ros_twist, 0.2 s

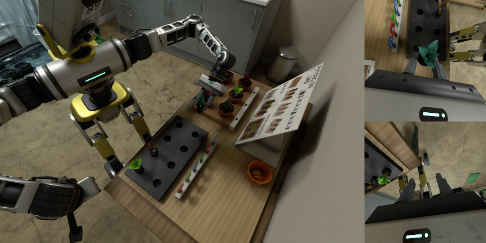R 403 -220 174, -34 2 -94, -6 -100 0, 54. L 355 308 160, 10 -64 -76, -99 -14 -1, 35. Base. Camera 702 -84 748, -46 38 -81, 64 77 0

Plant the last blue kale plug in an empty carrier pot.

right_twist: {linear: {x: 0.000, y: 0.000, z: 0.000}, angular: {x: 0.00, y: 0.00, z: 0.00}}
right_gripper: {position: 0.054}
left_twist: {linear: {x: -0.093, y: 0.207, z: 0.083}, angular: {x: 0.02, y: -0.01, z: 0.37}}
left_gripper: {position: 0.032}
cmd_vel: {linear: {x: 0.000, y: 0.000}, angular: {z: 0.00}}
